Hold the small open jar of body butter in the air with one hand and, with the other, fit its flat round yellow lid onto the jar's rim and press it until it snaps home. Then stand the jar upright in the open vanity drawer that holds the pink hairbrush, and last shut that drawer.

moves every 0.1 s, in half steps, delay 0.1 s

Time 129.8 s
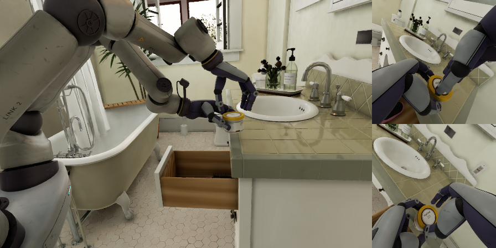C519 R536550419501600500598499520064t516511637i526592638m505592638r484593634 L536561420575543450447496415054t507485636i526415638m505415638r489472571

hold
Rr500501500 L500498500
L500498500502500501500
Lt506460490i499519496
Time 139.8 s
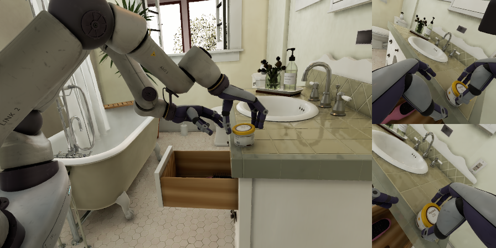C519 R543564413511599503597489520072t517506637i526595638m505594638r484595634 L523567427574547452447498415088t517501637i527397638m506396638r489470588

Rt500504500i500496500m500501500r500495500 L504502487506500489500
Rt500499500i500496500r500495500 L505502491504500493500
Ri500496500r500495500
Rt500501500i500501500m500499500r500498500
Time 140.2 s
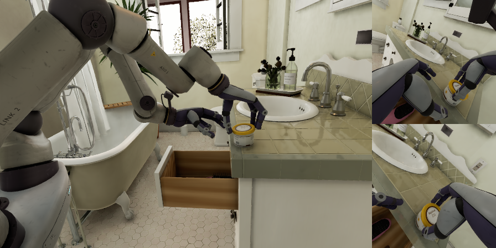C519 R543564412510599503597489520069t517508637i526591638m505594638r485588634 L524568424577544454447505416088t517501637i527397638m505396638r489470588

Rt500510500i500497500m500497500
Rt501518499i499492499m500494499
Rt501522498i499488499m500493499 Lt500496500i500504500m500503500
Rt501520498 Lt500494501i500503501m500502500r500500499
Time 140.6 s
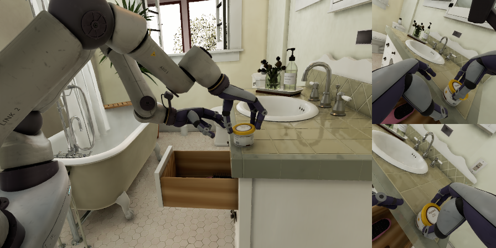C519 R543564412510599503597489520065t517511637i526590638m505593638r485587634 L524568424577544454447505416088t517501637i527397638m506396638r489470588

Rt501521497i499486498m500490498r500498500 Lt500483501i499508501m500508500r500501496
Lt500498500i500501500m500501500r500499500
Lt500491500i500505500m500505500r500500498
R500494500t501522498 Lt500507499i500498499m500498500r500499502
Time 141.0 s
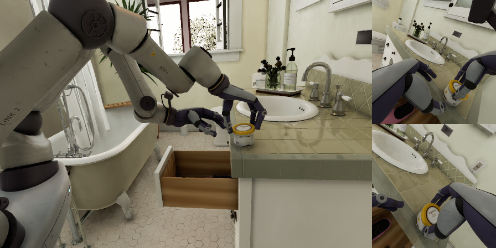C519 R543564412510599503597489520064t517511637i526589638m506593638r485586634 L524568424577544454447505416073t517491637i527402638m505401638r489470587

R500486500
R499476502r500497500 L506502496
R499468502499498502500 L516504489
R502454501498496506500 L532508481
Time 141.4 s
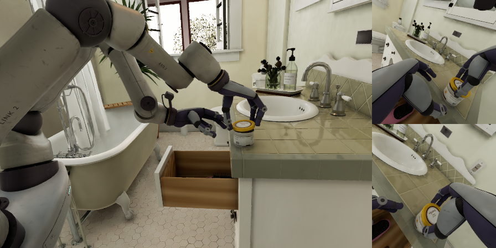C519 R542560413510599503597489520064t517511637i526589638m506592638r485585634 L525568424577544454447505416079t517496637i527401638m505400638r489469588

R504442501497494508500 L542512474t500501500
R503440503495492509500 L549514466
R501448503492490510500 L549512466
R501464504494490511500 L543510472
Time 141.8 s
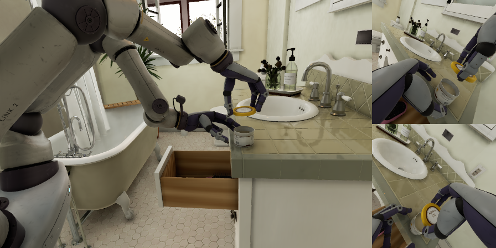C519 R543548413504600501597496526064t517510637i526589638m505592638r485585634 L535571417577544454446505416080t517497637i527401638m505400638r489469588

R499478504497494508500 L532506481
R499492502497496503500 L521506486
R500496500 L515504488
R500500500500500500500 L508502494
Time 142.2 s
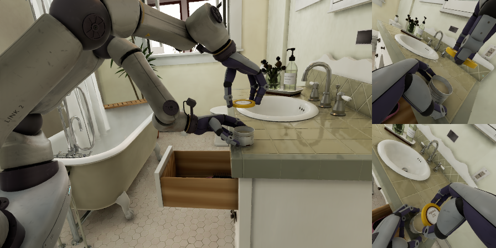C519 R542544414499600498595501531064t517510637i526589638m505592638r485585634 L541572414577544454447505416080t517497637i527401638m505400638r489469588

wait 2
L500500500
Lt500496500i500504500m500503500
Lt500494500i499506500m500505500
Lt500494500i499506500m500505500
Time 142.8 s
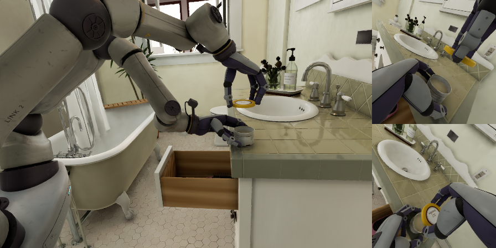C519 R542544414499600499595501530064t517510637i526589638m505592638r485585634 L542572413577544454447505416078t517496637i527402638m505401638r489469588

Lt500494500i499506500m500505500
Lt500495500i499506500m500505500
Lt500495500i499505500m500505500
Lt500495500i500500501m500505500
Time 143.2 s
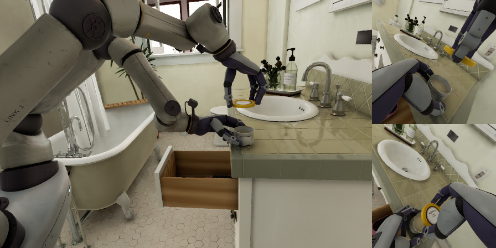C519 R542544414499600499595501530064t517510637i526589638m505592638r485585634 L542572413577544454447505416063t517488637i526410638m505408638r489469588

Lt500501500i500499500m500505500
Lm500505500
Lt500493500i500504500m500504499
Lt501475497i499511499m500509497r500501496
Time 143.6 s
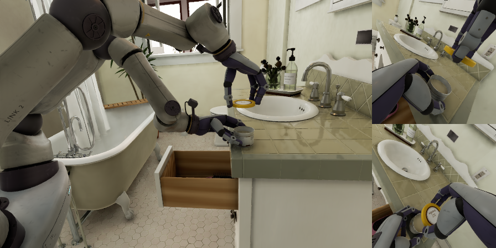C519 R542544414499600499595501530064t517510637i526589638m505592638r485585634 L542572413577544454447505416061t517488637i526410638m505413638r489469588

Lt502461492i499518498m500516495r500502495
Lt503460490i499519497m500519494r500501495
Lt503460489i498521496m500522494r500501495
Lr500501495
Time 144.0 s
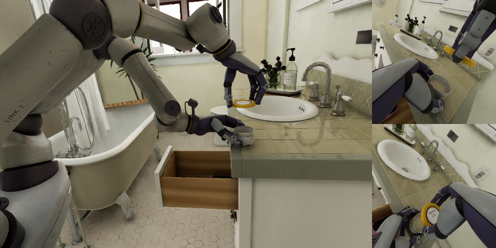C519 R542544414499600499595501530064t517510637i526589638m506592638r485585634 L542572413577544454447505416055t517484637i526412638m506413638r489471583

Lr500501495
Lr500501495
Lr500501495
Lr500500495
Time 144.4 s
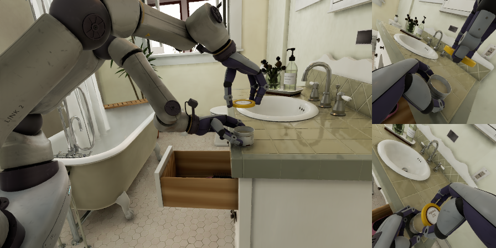C519 R542544414499600499595501530064t517510637i526589638m506592638r485585634 L542572413577544454447505416055t517484637i526412638m505413638r489472577

Lr500500495
hold
hold
hold
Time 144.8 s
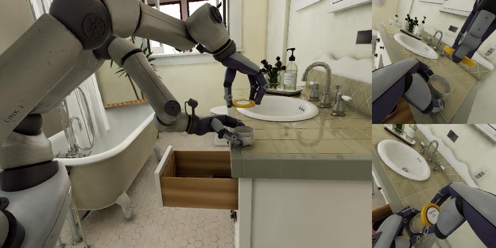C519 R542544414499600499595501530064t517510637i526589638m506592638r485585634 L542572413577544454447505416055t517484637i526412638m506413638r489472571

Rt500523497m500492499
L497498501
L497494501
L500488500
L496476501
L491468501
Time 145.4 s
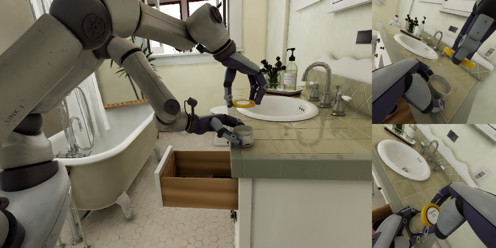C519 R542544414499600499595501530064t516511637i526589638m505592638r485585634 L542571413577544454447505416055t517484637i526412638m505413638r489472570

L486464504
L482468504
L484476503
L489486501
